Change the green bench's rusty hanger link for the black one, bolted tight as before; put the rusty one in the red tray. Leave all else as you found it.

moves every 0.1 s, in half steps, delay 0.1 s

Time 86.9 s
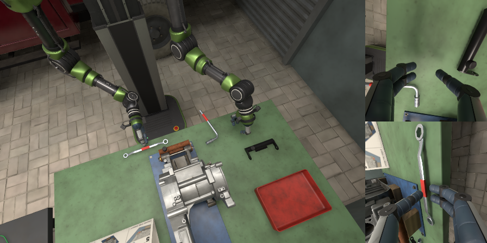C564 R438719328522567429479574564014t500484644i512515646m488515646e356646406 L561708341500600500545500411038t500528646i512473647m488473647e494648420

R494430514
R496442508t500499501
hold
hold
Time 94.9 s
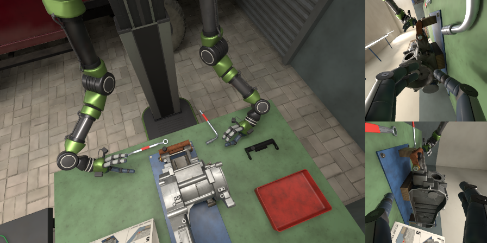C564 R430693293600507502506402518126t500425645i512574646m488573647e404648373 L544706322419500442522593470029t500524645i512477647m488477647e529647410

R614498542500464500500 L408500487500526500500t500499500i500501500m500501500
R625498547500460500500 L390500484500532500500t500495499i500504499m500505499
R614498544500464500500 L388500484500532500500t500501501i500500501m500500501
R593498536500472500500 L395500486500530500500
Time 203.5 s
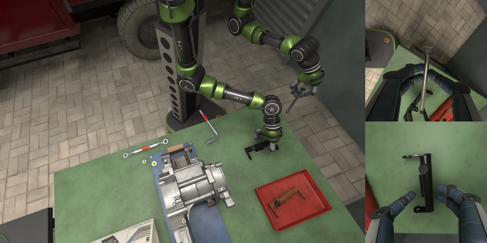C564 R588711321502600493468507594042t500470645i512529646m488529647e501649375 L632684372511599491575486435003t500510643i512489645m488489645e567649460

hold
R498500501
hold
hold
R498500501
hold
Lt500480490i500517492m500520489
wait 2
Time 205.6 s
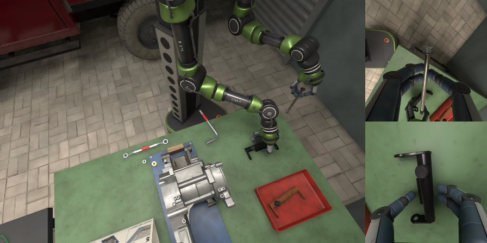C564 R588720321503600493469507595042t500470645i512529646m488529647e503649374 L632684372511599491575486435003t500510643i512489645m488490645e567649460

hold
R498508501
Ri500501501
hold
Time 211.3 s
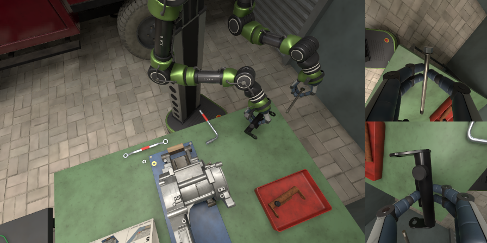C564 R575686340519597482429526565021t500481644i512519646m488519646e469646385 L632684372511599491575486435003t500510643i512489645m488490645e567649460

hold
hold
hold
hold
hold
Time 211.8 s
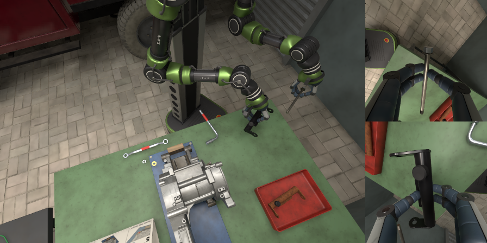C564 R574685342521596482426528561021t500481644i512519646m488519646e466645386 L632684372511599491575486435003t500510643i512489645m488490645e567649460

B498498497
B494494486
B487487471
B479480456
B472474444
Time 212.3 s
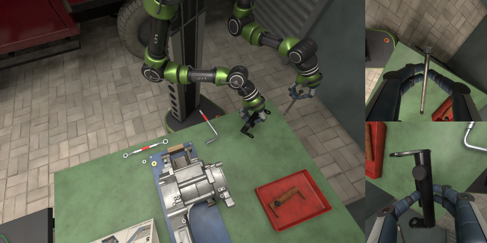C564 R568685340520596481428527564021t500481644i512519646m488519646e461645388 L627684368510599490572486432003t500510643i512489645m488490645e565649458

B467471434
B463468427
B461466423
B462467423
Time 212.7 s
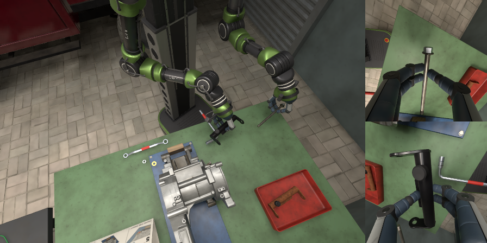C564 R532685332517596478441528575021t500481644i512519646m488519646e436645399 L595684349508599489559486420003t500510643i512489645m488490645e551649449

B464469427
B468472434
B472475444
B479480456
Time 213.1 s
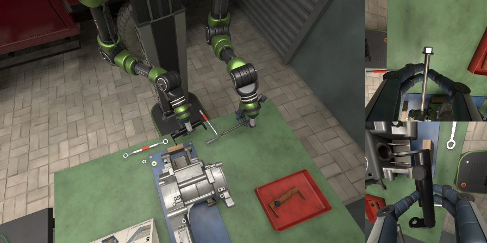C564 R491685331512596475457528586021t500481644i512519646m488519646e412645416 L556684335506599487541486410003t500510643i512489645m488490645e534649442

B486487471
B494494486
R506496500
hold
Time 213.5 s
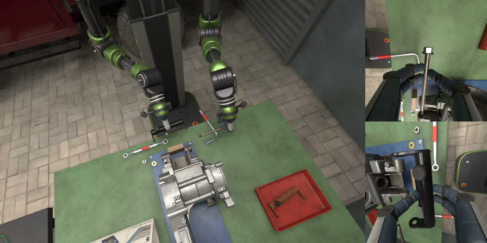C564 R473685334510596474466528590021t500481644i512519646m488519646e402645426 L538683332505599487532486407003t500510643i512489645m488490645e526649440

hold
hold
hold
R496510499 L494514500
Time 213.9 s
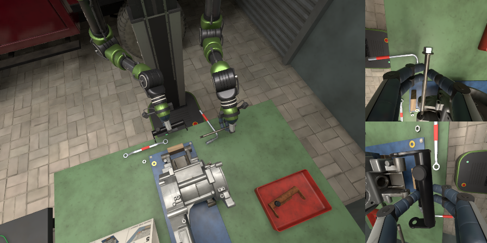C564 R474685334510596474465528590021t500481644i512519646m488519646e402645426 L540684331504599487533486407003t500510643i512489645m488490645e526649440

R499528490 L496534495
R502548480 L496558489
R504558478 L495568485
R502558479 L493572485
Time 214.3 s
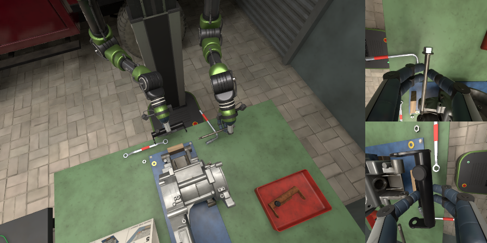C564 R473689332510596474465528590021t500481644i512519646m488519646e403645425 L539689331505599487533486407003t500510643i512489645m488490645e526649440

R501554483 L492566488
R500544487 L493552492
R502534493 L494540495
R501518497 L497524499
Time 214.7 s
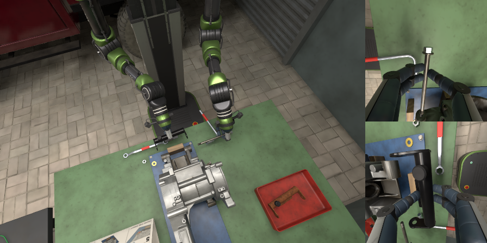C564 R474699329510596474465527590021t500481644i512519646m488519646e405646424 L538700328505599487533486406003t500510643i512489645m488490645e526649438

R500506500
hold
hold
hold
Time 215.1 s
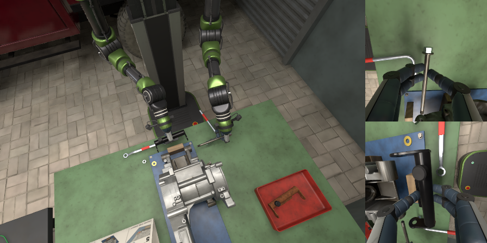C564 R474702328510596474465528590021t500481644i512519646m488519646e406646423 L537703327505599487533486407003t500510643i512489645m488490645e526649438

Rt500527486m500480492
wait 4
R506498494502502499500
R510502484
R512504477
R511506480
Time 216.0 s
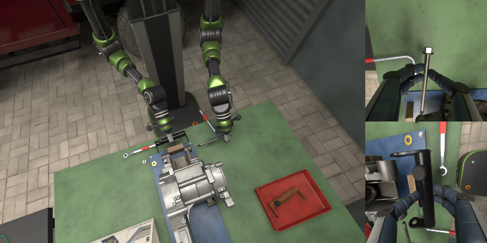C564 R475703326510596475466527590021t500481644i512519646m488519646e407647422 L537703328505599487533486407003t500510643i512489645m488490645e526649438

R508502485499498498500
R503502491
R504498492
R505498494498502501500
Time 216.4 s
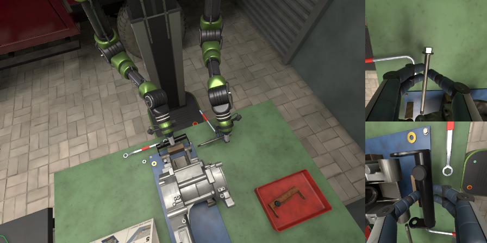C564 R476705323511596475466527590021t500481644i512519646m488519646e410647420 L537703327505599487533486407003t500510643i512489645m488490645e526649438

R507498496
R507498496500506500500
R506498494500506500500
R508498491500506500500
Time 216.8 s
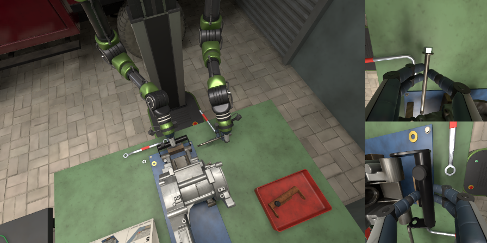C564 R477705322510596475467527591021t500481644i512519646m488519646e411648419 L537703327505599487533486407003t500510643i512489645m488490645e526649438

R507498487500506500500
R508498485500506500500
R505498484
R505498484
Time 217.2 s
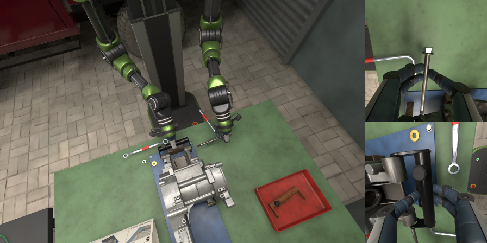C564 R479706320509596475471527592021t500481644i512519646m488519646e413648416 L537703327505599487533486407003t500510643i512489645m488490645e526649438

R504498486
R503498491
hold
R500496500
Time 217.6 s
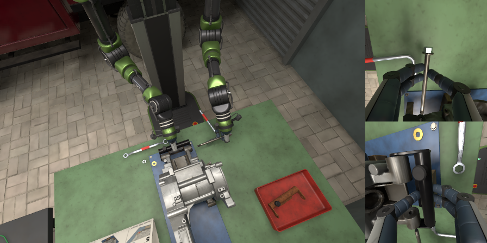C564 R480706317509596475471527592021t500481644i512519646m488519646e415649414 L537703327505599487533486407003t500510643i512489645m488490645e526649438

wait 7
R499494503 L496498499500502500500
L491498497499504503500
R499492503500498500500 L486498494
R499492503 L486498494499504503500
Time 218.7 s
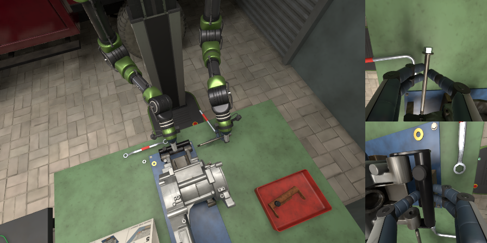C564 R480706317509596475471527592021t500481644i512519646m488519646e415649414 L537703327504599487532486406003t500510643i512489645m488490645e526649438

L486498496499502503500
L489498497499502503500
Lt500479489
hold
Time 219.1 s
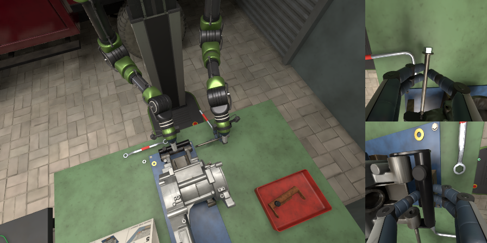C564 R479706317509596475470527592021t500481644i512519646m488519646e415649414 L535704326503599486531486406003t500510643i512489645m488490645e526649437

hold
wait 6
R499492503 L494498500
L489496499
L487496498
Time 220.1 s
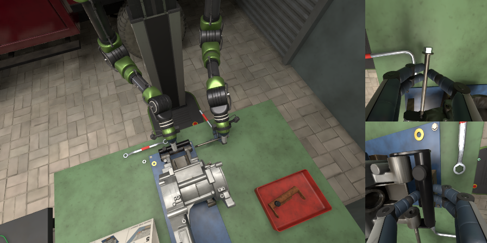C564 R479706317509596475470527592021t500481644i512519646m488519646e415649414 L534704326502599486530486406003t500510643i512489645m488490645e526649437

L487496498
L487498500491500499500
L488498502484500495500
L487498504477502493500
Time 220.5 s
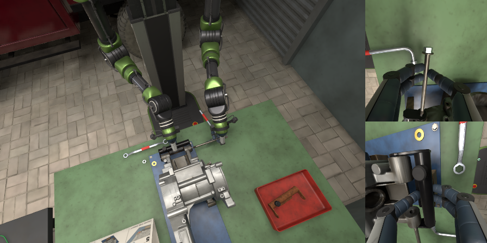C564 R479705317509596475470527592021t500481644i512519646m488519646e415649414 L532703325503599484530484406003t500510643i512489645m488490645e526649436

R499494504 L487498504477502493500
L487498500491500497500
L489498497505500503500
L491496492519500507500
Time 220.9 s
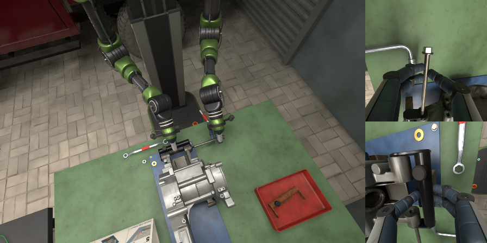C564 R479705317509596475470527592021t500481644i512519646m488519646e415649414 L530703325506596474529474408003t500510643i512489645m488490645e526649442

L490498495522500510500
L490496495517500507500
hold
hold
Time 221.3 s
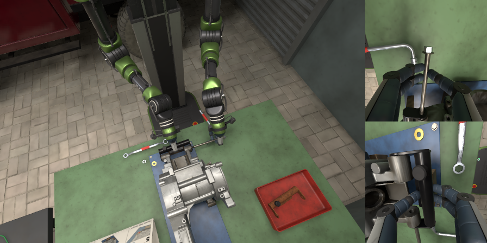C564 R480705317509596475470527592021t500481644i512519646m488519646e415649414 L530704324503599485530485406003t500510643i512489645m488489645e526649436

hold
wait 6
L496496501
L503498501
L503498501
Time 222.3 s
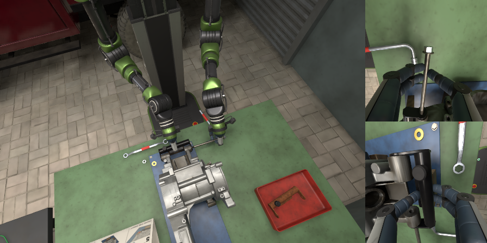C564 R480705317509596475470527592021t500481644i512519646m488519646e415649414 L530703324503599486530486406003t500510643i512489645m488489645e526649435

hold
Rt500528485i500481493m500480493 L498498501
hold
L494498502495500497500
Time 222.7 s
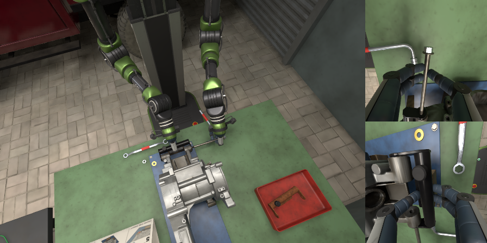C564 R479705317509596475470527592021t500481644i512519646m488519646e414649414 L530703324502599485530486406003t500510643i512489645m488489645e526649435

L494496502491500497500
L492498502496500499500
L491496499503500503500
L491498499508500504500
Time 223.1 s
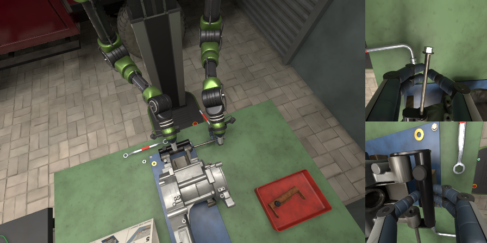C564 R480705317509596475470527592021t500481644i512519646m488520646e415649414 L530703324504598483530482406003t500510643i512489645m488489645e526649437

L491496497
hold
L489496499
hold
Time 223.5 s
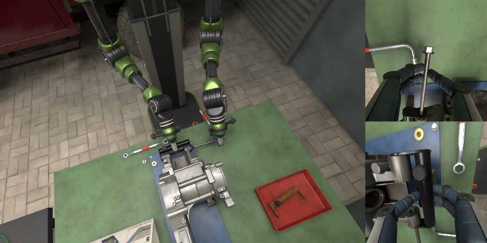C564 R480705317509596475470527592021t500481644i512519646m488520646e415649414 L530704324502599486530486406003t500510643i512490645m488489645e526649435

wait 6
L494496502
L497496503
hold
R498496501
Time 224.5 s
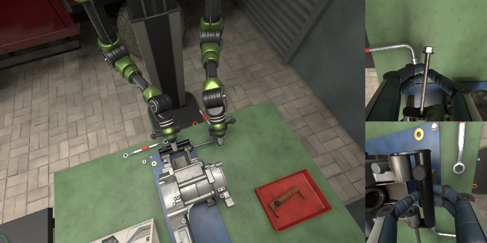C564 R480705317509596475470527592021t500481644i512519646m488520646e415649414 L530703324502599486530486406003t500510643i512489645m488490645e526649435

hold
hold
R498494501
hold
R498492501
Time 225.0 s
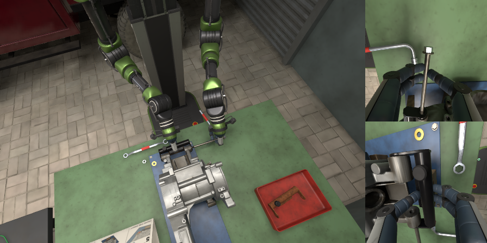C564 R480705317509596475470527592021t500481644i512519646m488520646e415649414 L530703324502599486530486406003t500510643i512489645m488490645e526649435

hold
R499494503
hold
R499496504
hold
R499498503
hold
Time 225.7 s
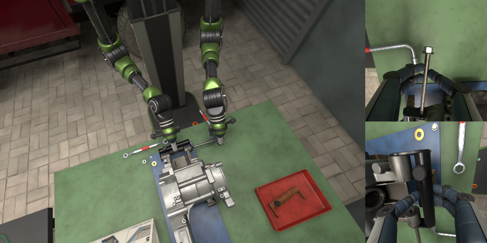C564 R480705317509596475470527592021t500481644i512519646m488520646e415649414 L530703324502599486530486406003t500510643i512489645m488490645e526649435

hold
R498496501
R498494501
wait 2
R499494503
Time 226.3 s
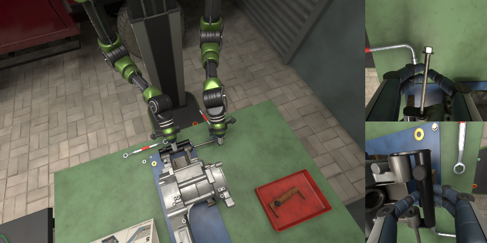C564 R480705317509596475470527592021t500481644i512519646m488520646e415649414 L530703324502599486530486406003t500510643i512489645m488490645e526649435

hold
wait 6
L501498502
L503498503
L505498503
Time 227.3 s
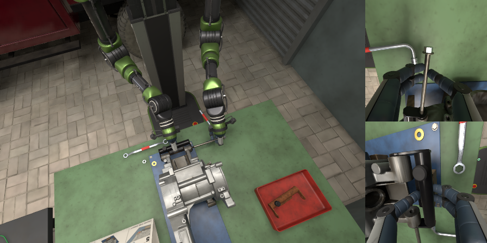C564 R480705317509596475470527592021t500481644i512519646m488520646e415649414 L530703324502599486530486406003t500510643i512489645m488490645e526649435

hold
L503498503
hold
hold
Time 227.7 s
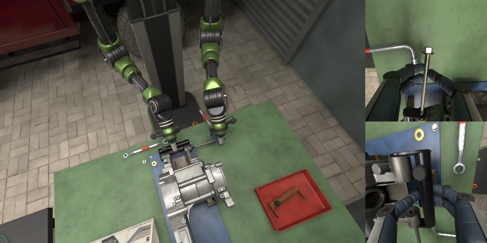C564 R479705317509596475470527592021t500481644i512519646m488520646e415649414 L530703324502599486530486406003t500510643i512489645m488490645e526649435

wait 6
R501494502 L499496503
R500492500 L499496503500498500500
hold
hold
hold
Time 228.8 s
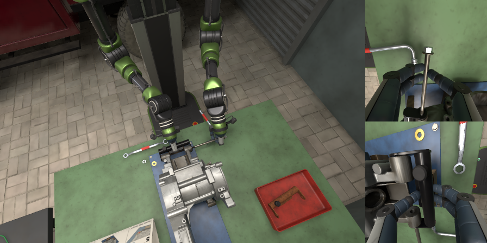C564 R479705317509596475470527592021t500481644i512519646m488520646e415649414 L531703324502599486531486406003t500510643i512489645m488490645e526649435

L498496501
L496496501t500479488i500516493m500519490
L494496500
L492498500
hold
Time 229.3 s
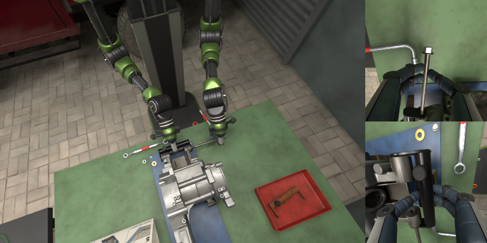C564 R479705317509596475470527592021t500481644i512519646m488520646e415649414 L530703324502599486531486406003t500510643i512489645m488489645e526649435

L494498500
hold
R499496503
hold
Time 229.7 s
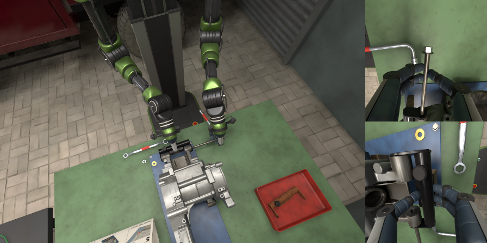C564 R480705317509596475470527592021t500481644i512519646m488520646e415649414 L530703324502599486531486406003t500510643i512489645m488489645e526649435

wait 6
L499498503
L503498503
R499496503 L504498505
R499496504
hold
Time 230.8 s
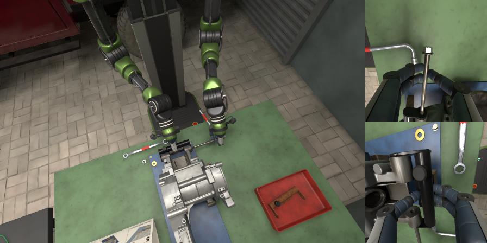C564 R479705317509596475470527592021t500481644i512519646m488520646e415649414 L530703324502599486531486406003t500510643i512489645m488489645e526649435

R499496504
R499496503
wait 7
Li500517492
L499500503
hold
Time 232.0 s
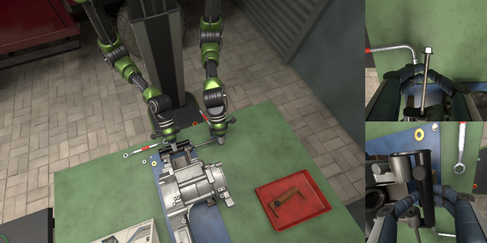C564 R479705317509596475470527592021t500481644i512519646m488520646e415649414 L530703325502599486531486406003t500510643i512489645m488489645e526649435

L497500503
L496498501
L494498502
L494496500
